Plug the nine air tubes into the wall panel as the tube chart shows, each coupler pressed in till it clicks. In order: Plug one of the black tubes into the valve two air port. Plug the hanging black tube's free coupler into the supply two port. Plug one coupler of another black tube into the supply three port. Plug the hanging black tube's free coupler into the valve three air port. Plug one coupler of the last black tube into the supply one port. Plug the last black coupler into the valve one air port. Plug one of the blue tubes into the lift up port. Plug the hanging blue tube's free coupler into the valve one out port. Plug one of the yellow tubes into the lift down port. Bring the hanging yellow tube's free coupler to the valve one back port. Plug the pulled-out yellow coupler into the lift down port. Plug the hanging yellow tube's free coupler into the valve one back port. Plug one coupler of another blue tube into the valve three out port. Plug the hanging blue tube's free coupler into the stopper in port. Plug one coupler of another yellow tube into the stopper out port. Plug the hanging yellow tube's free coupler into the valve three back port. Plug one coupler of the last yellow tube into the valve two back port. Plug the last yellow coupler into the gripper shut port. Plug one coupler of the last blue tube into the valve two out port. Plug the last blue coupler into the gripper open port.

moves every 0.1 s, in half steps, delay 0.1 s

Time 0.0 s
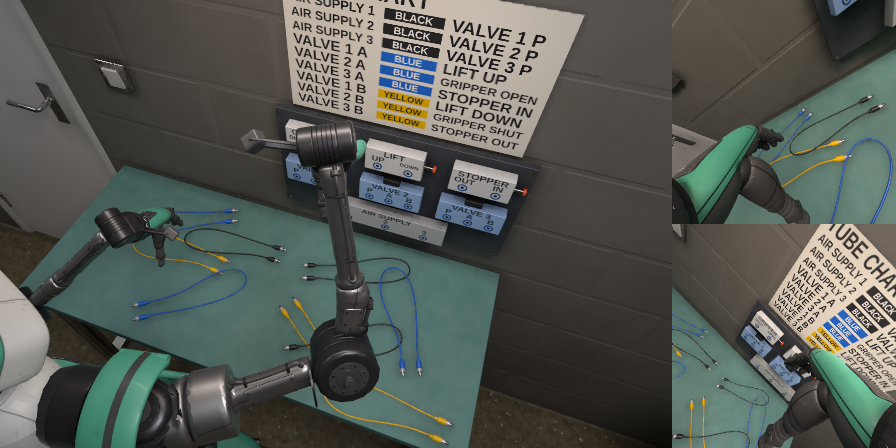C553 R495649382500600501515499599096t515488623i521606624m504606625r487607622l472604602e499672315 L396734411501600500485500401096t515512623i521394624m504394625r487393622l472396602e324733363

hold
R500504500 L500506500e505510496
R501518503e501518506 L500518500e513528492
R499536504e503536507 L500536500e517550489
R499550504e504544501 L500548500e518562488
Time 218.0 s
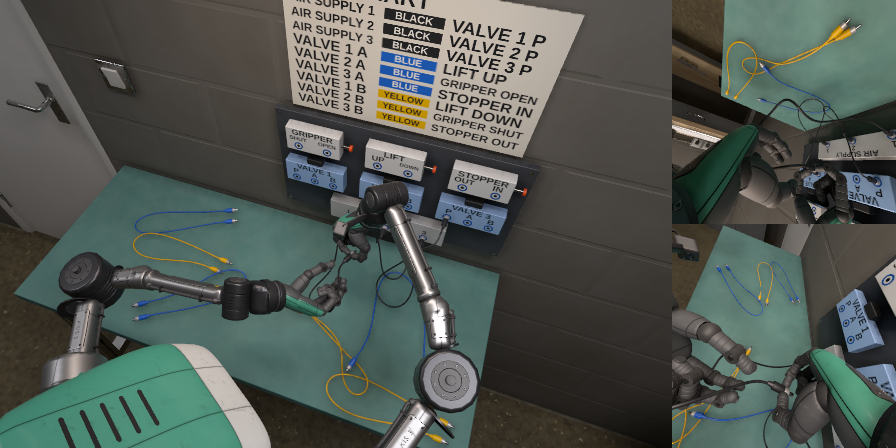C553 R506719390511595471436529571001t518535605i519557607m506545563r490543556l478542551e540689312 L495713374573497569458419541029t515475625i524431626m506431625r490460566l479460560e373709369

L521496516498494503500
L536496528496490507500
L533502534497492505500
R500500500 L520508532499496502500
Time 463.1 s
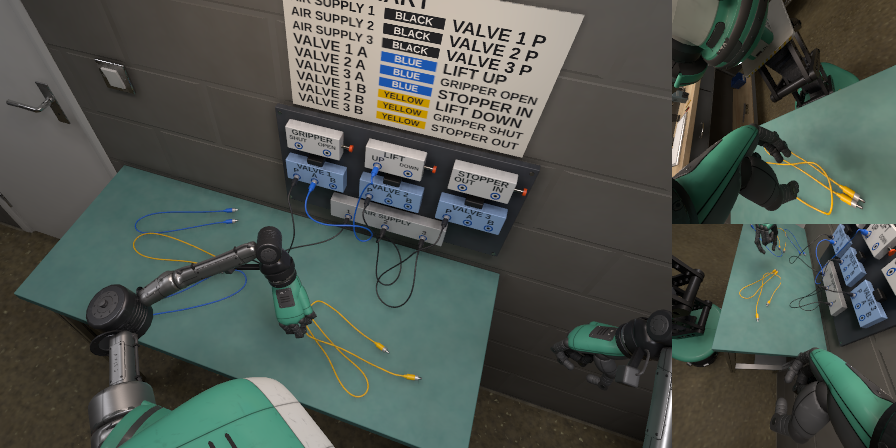C553 R608715322512595471438530572012t517528607i517566608m507544574r490541566l479539559e591698253 L475743366523593528489474596034t515478624i524429626m506429625r490460566l479461559e389714354

hold
hold
hold
hold
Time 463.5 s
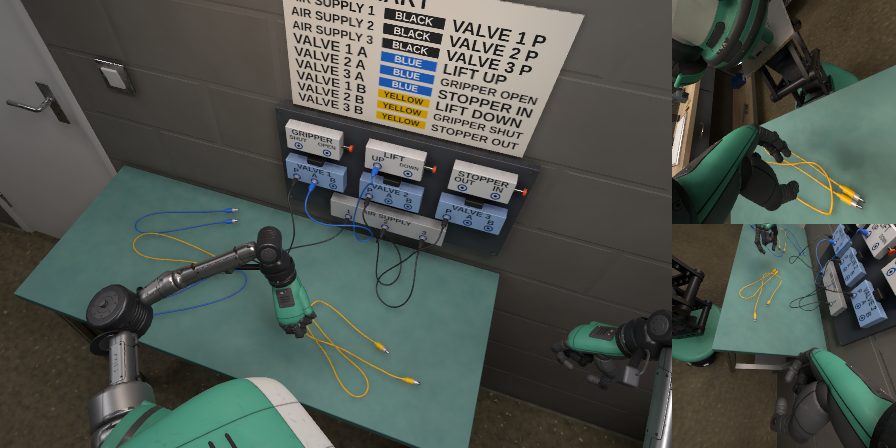C553 R608715322512595471438530572012t517528607i517566608m507544574r490541566l479539559e591698253 L475743366523593528489474596034t515478624i524429626m506429625r490460566l479461559e389714354

hold
hold
hold
hold
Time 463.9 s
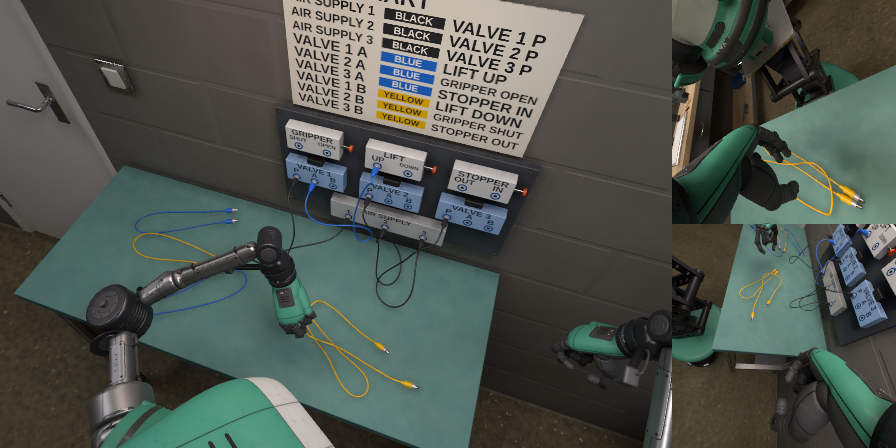C553 R608715322512595471438530572012t517528607i517566608m507544574r490541566l479539559e591698253 L475743366523593528489474596034t515478624i524429626m506429625r490460566l479461559e389714354

hold
hold
hold
hold
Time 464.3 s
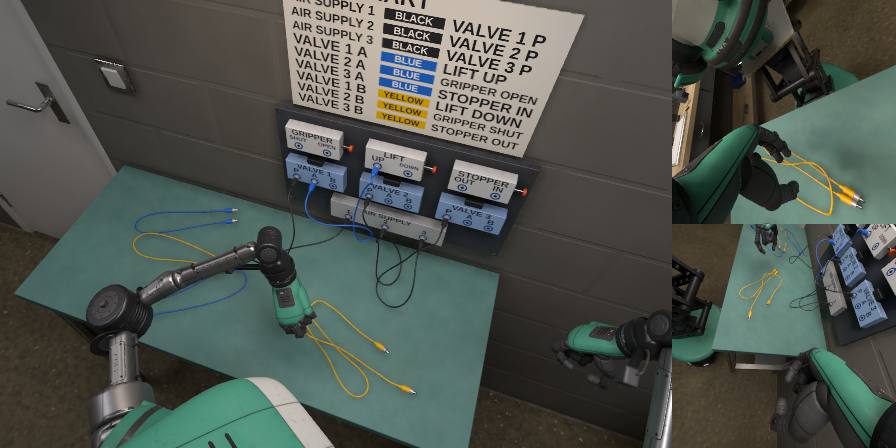C553 R608715322512595471438530572012t517528607i517566608m507544574r490541566l479539559e591698253 L475743366523593528489474596034t515478624i524429626m506429625r490460566l479461559e389714354

hold
hold
hold
hold
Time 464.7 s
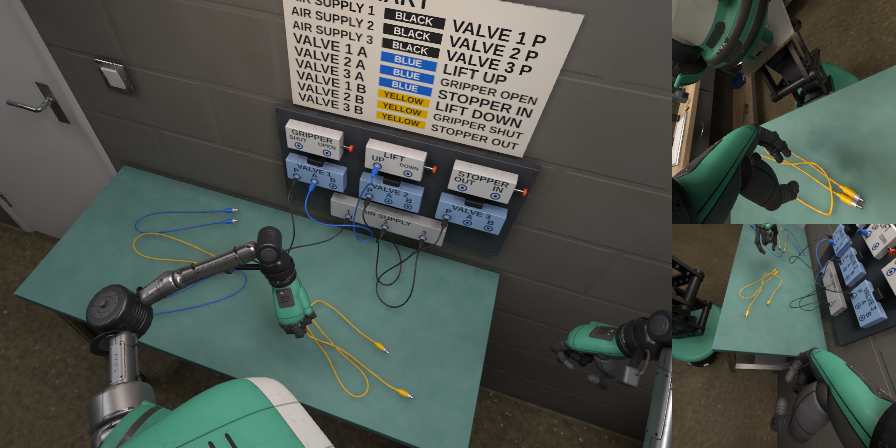C553 R608715322512595471438530572012t517528607i517566608m507544574r490541566l479539559e591698253 L475743366523593528489474596034t515478624i524429626m506429625r490460566l479461559e389714354

hold
hold
hold
hold
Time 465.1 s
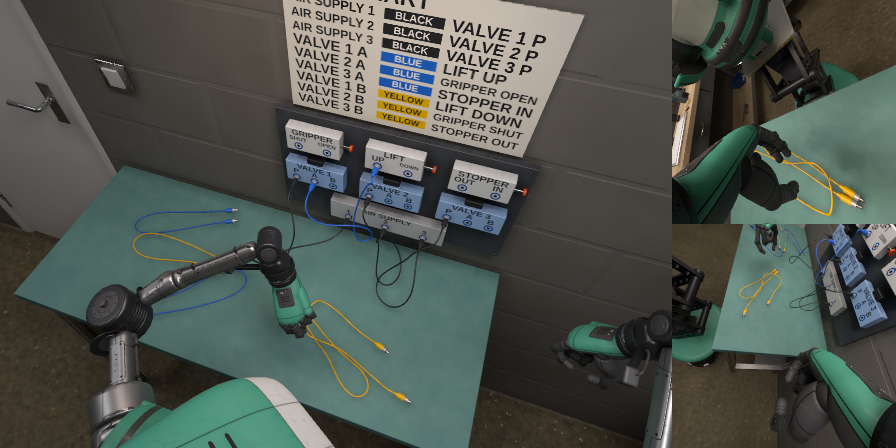C553 R608715322512595471438530572012t517528607i517566608m507544574r490541566l479539559e591698253 L475743366523593528489474596034t515478624i524429626m506429625r490460566l479461559e389714354

hold
hold
hold
hold
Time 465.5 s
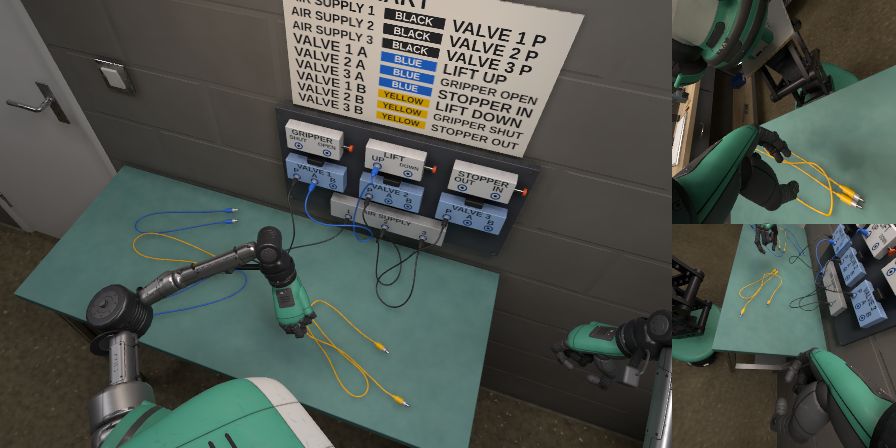C553 R608715322512595471438530572012t517528607i517566608m507544574r490541566l479539559e591698253 L475743366523593528489474596034t515478624i524429626m506429625r490460566l479461559e389714354

hold
hold
hold
hold
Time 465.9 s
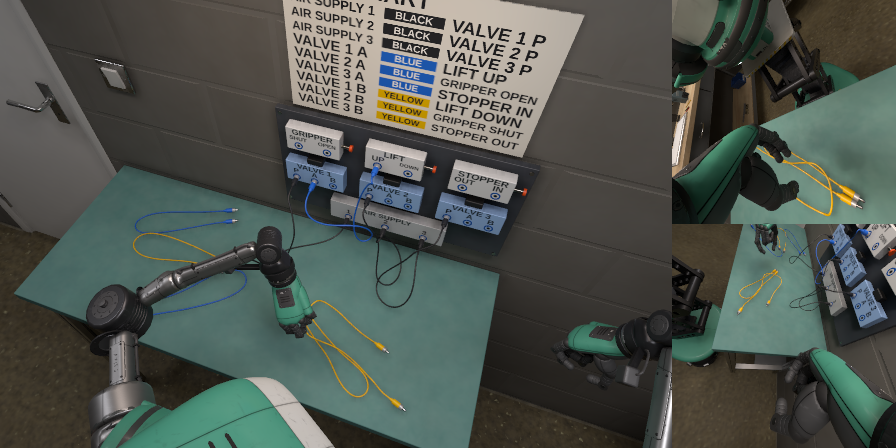C553 R608715322512595471438530572012t517528607i517566608m507544574r490541566l479539559e591698253 L475743366523593528489474596034t515478624i524429626m506429625r490460566l479461559e389714354

hold
hold
hold
hold
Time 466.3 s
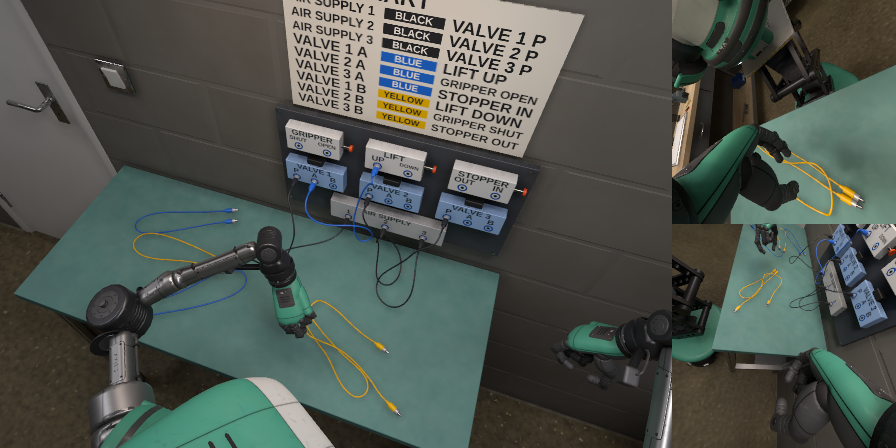C553 R608715322512595471438530572012t517528607i517566608m507544574r490541566l479539559e591698253 L475743366523593528489474596034t515478624i524429626m506429625r490460566l479461559e389714354

hold
hold
hold
hold
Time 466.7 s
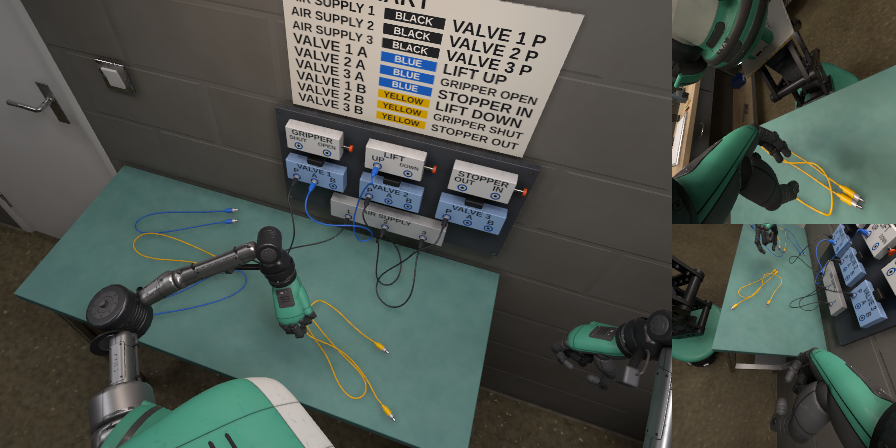C553 R608715322512595471438530572012t517528607i517566608m507544574r490541566l479539559e591698253 L475743366523593528489474596034t515478624i524429626m506429625r490460566l479461559e389714354

hold
hold
hold
hold
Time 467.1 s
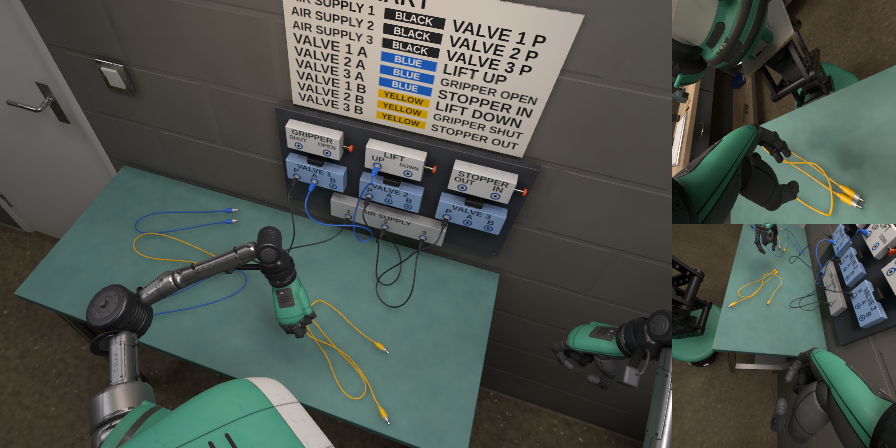C553 R608715322512595471438530572012t517528607i517566608m507544574r490541566l479539559e591698253 L475743366523593528489474596034t515478624i524429626m506429625r490460566l479461559e389714354

hold
hold
hold
hold
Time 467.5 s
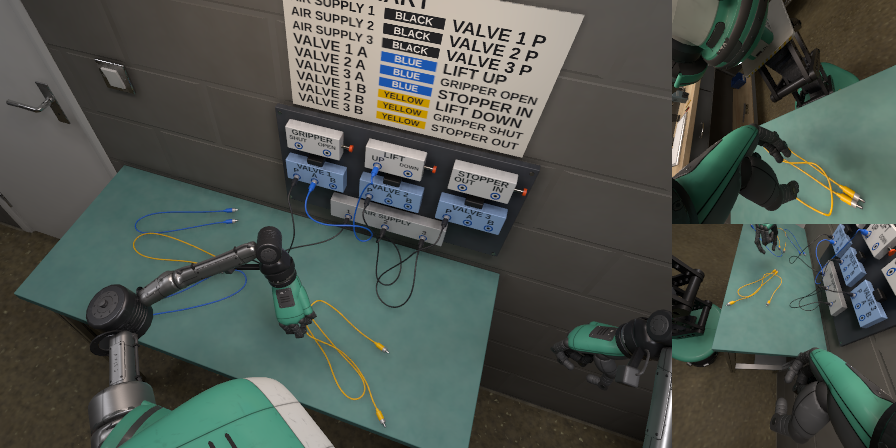C553 R608715322512595471438530572012t517528607i517566608m507544574r490541566l479539559e591698253 L475743366523593528489474596034t515478624i524429626m506429625r490460566l479461559e389714354

hold
hold
hold
hold
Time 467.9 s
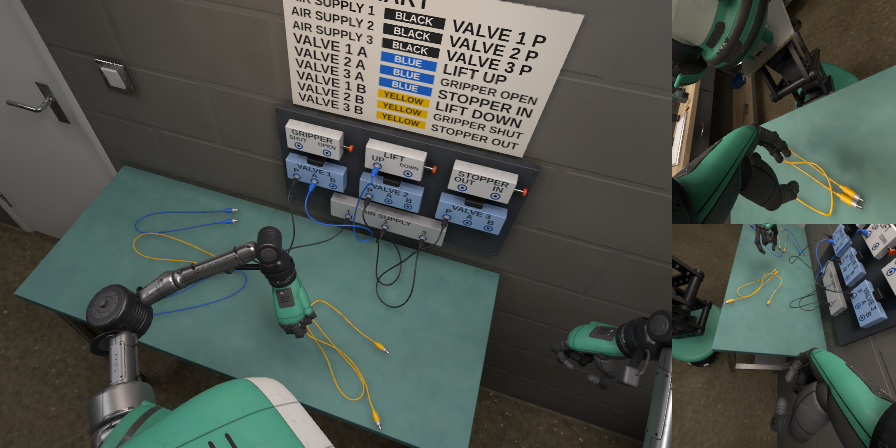C553 R608715322512595471438530572012t517528607i517566608m507544574r490541566l479539559e591698253 L475743366523593528489474596034t515478624i524429626m506429625r490460566l479461559e389714354

hold
hold
hold
hold
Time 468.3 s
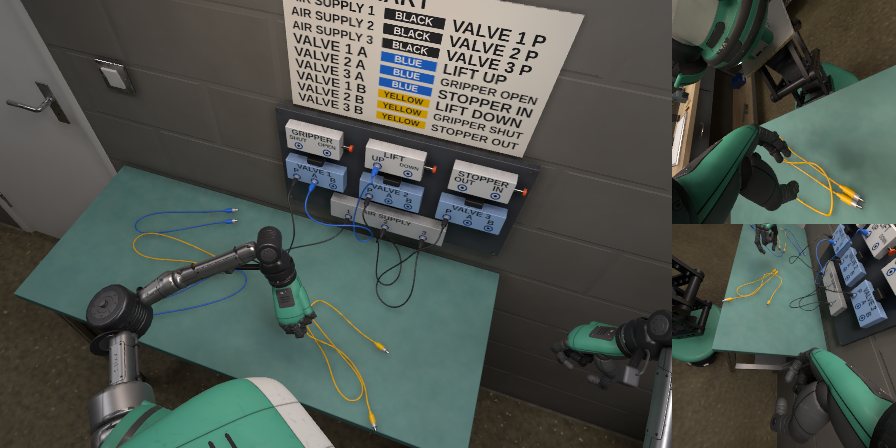C553 R608715322512595471438530572012t517528607i517566608m507544574r490541566l479539559e591698253 L475743366523593528489474596034t515478624i524429626m506429625r490460566l479461559e389714354

hold
hold
hold
hold
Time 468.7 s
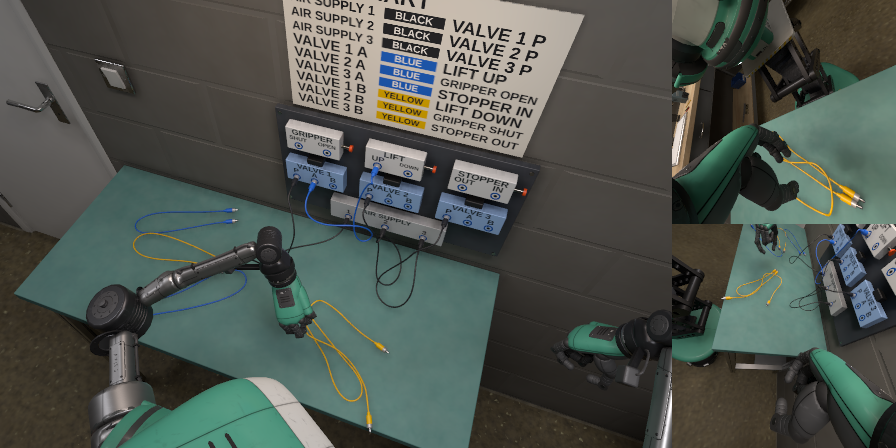C553 R608715322512595471438530572012t517528607i517566608m507544574r490541566l479539559e591698253 L475743366523593528489474596034t515478624i524429626m506429625r490460566l479461559e389714354

hold
R478512507502510501500 L501490506508502495500t500498500i500503500m500502500
R455524518504522501500 L505480515516504487500t500497500i500502500
R437532523507530497500 L506472520524506482500t500493499i500504499m500504499r500500498l500500499
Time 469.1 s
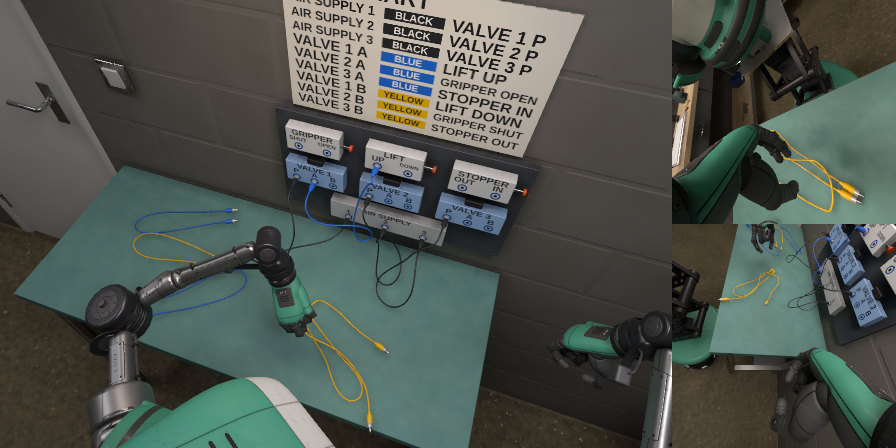C553 R605717324510595472441529576012t517528607i517566608m507544574r490541566l479539559e591699252 L475742367526591531490471595032t515477624i524430626m506430625r490460566l479461559e388714354

R428536527509534497500 L505468522526506481500t500499500i500502500m500501500r500499500l501500500
R424540529509536497500 L506466523528506480500i500501500r500500501
R423540531508538498500 L508468524527504477500i500499500r500500501l500500501
R423540531510538499500 L508470524527506477500
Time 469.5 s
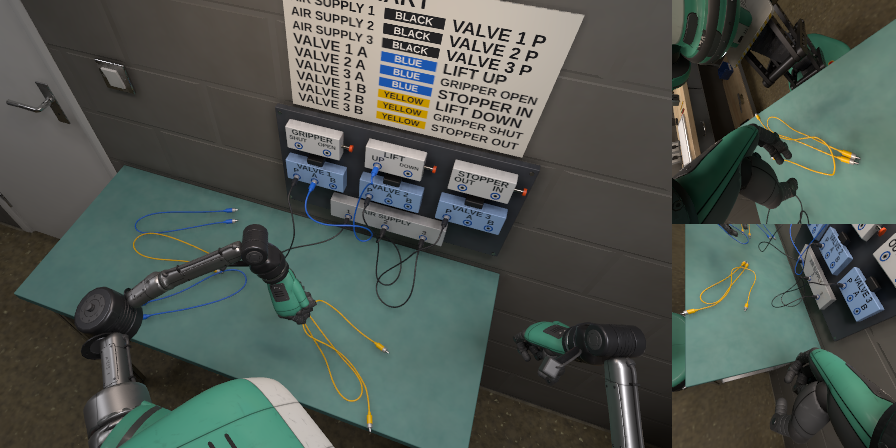C553 R590725330507597475463526589012t517528607i517566608m507544574r490541566l479539559e591702245 L477734373541579546488455588027t515475624i524432625m506432625r490460566l479461559e384713352

R424540529510538499500 L506470523528506480500
R424540529508538498500e502498497 L508470524528506480500
R424540529509536497500 L508468524529506478500
R424540529509536497500 L507470526529506478500e472496484
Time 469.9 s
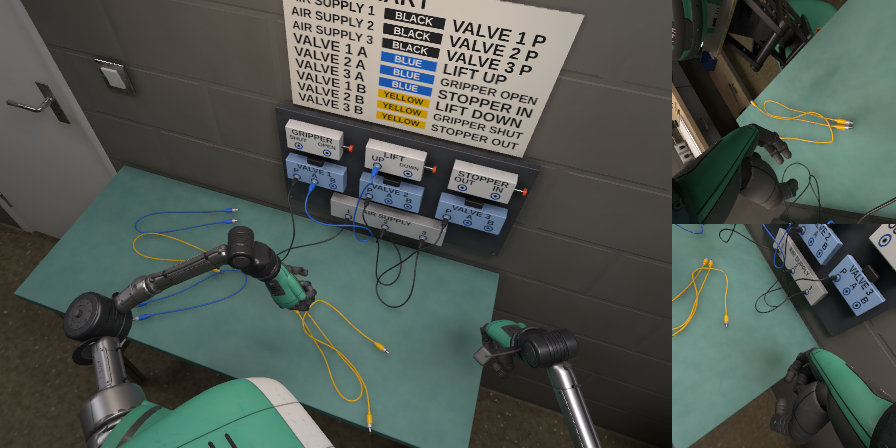C553 R574734337502598480490520597012t517528607i517566608m507544574r490541566l479539559e591703243 L480727378554561558483440578029t515475624i524431625m506432625r490460566l478461560e380713350

R424542529508538498500 L507470526529506478500
R424538529509538497500 L509470527529506478500
R424540529509538497500 L508470524528506480500
R424540529509538497500 L507470526528506480500
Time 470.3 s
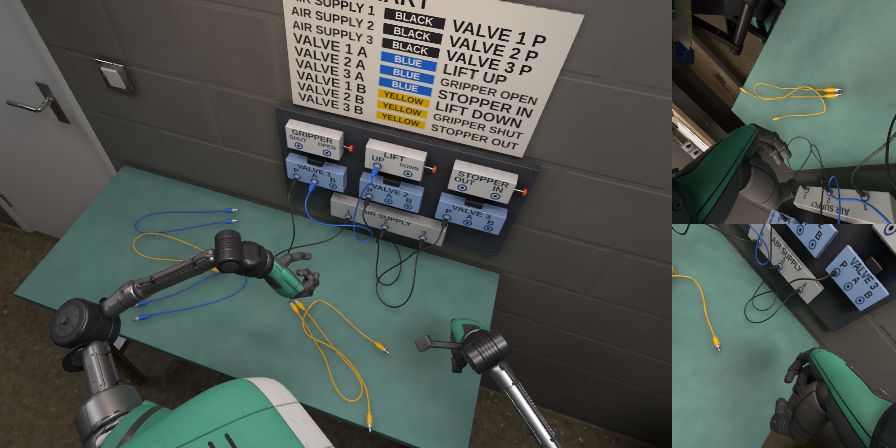C553 R557742344500599486517514598012t517528607i517566608m507544574r490541566l479539559e591703250 L482720384565538566475429565029t515475624i524431625m506432625r490460566l478461560e374713347

R425538530509538497500 L509472527529506478500
R425540530509538497500e483498584 L509470527529504478500
R425542530509536497500e477498590 L509472527526504479500
R429546528509536497500e468504594 L508474524525506480500
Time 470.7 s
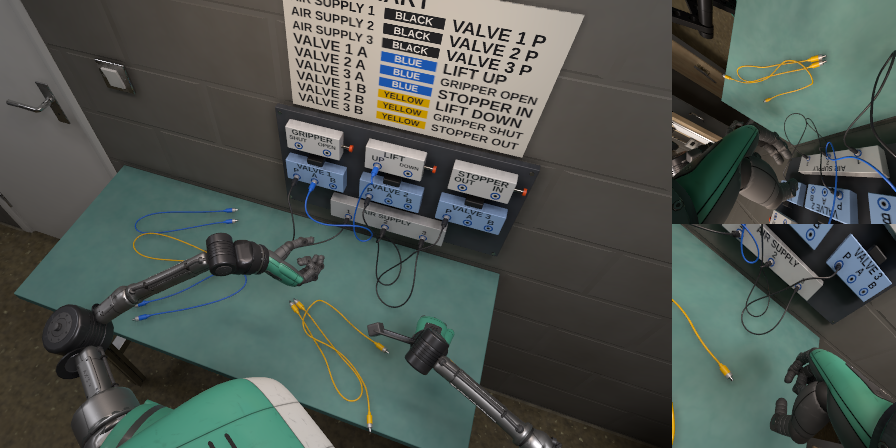C553 R541751351499600493543507590012t517528607i517566608m507544574r490541566l479539559e589703266 L484713390571513569466421551029t515475624i524431625m506432625r490460566l478461560e371715344

R435550527508536498500 L507478522523506484500
R448540521508530498500 L504484512515502488500
R464532512506520499500 L501496503505500496500
R480516506504512498500
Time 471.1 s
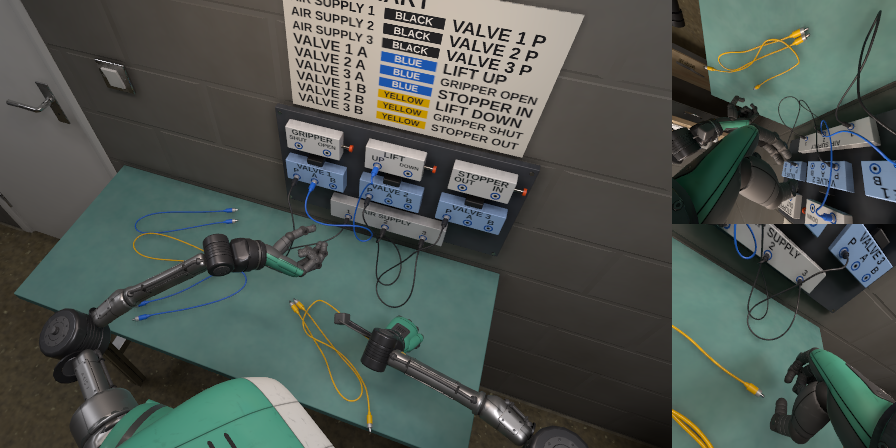C553 R528761356499600499563501578012t517528607i517566608m507544574r490541566l479539559e582706284 L486709394574497568458419542029t515475624i524431625m506432625r490460566l478461560e369716342

R491508503503506499500
R497504501
hold
hold
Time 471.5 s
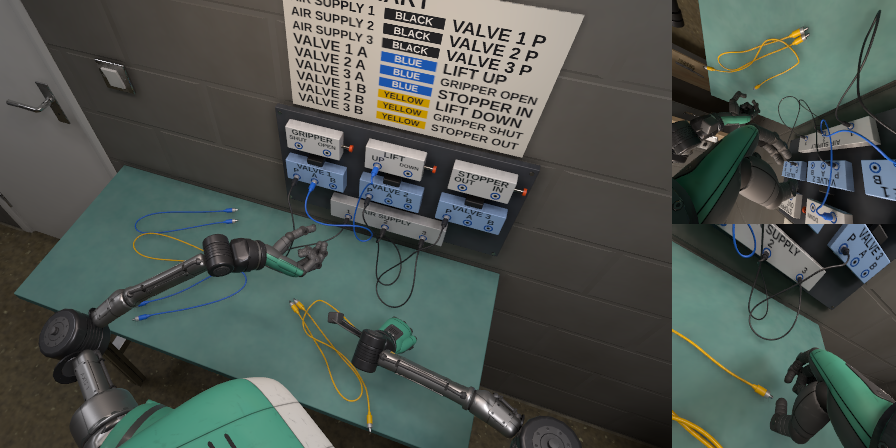C553 R526763357500600500566500575012t517528607i517566608m507544574r490541566l479539559e579707288 L486708394574497567459419542029t515475624i524431625m506432625r490460566l478461560e369716342

R500498500
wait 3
R499518504498498499500
R500538507498494499500
R501548510500492500500
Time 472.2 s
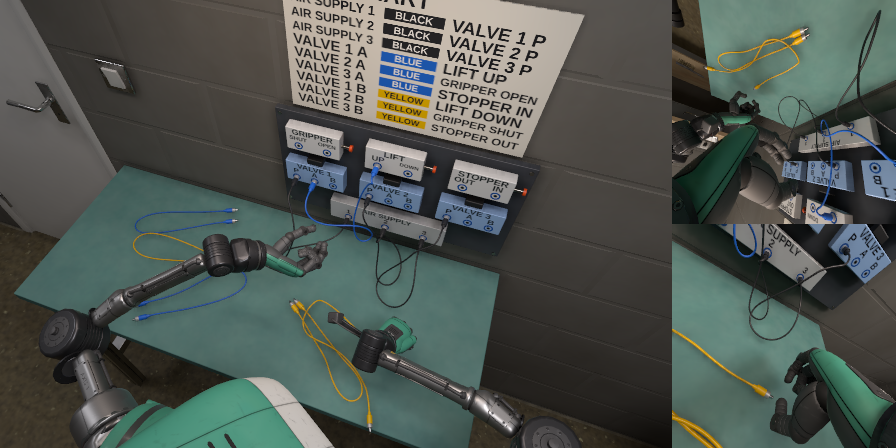C553 R526764357500600500565500576012t517528607i517566608m507544574r490541566l479539559e579708288 L486708394574497567459419542029t515475624i524431625m506432625r490460566l478461560e369716342

R501546510500492500500e499512502
R501538506
R499526502
R498520499502500501500
